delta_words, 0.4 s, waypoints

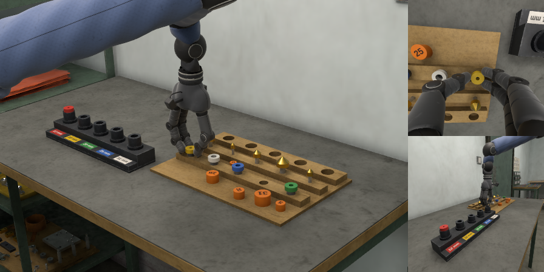R -61 701 1575, -4 100 5, -71 -6 70, 21, tips 0 -22 177, 15 21 178, -15 23 178. Camera 751, -2 39 92, 100 4 0

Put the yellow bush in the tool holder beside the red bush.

R left 1 up 11 away 1 close 20t500525489i500484493m500482493
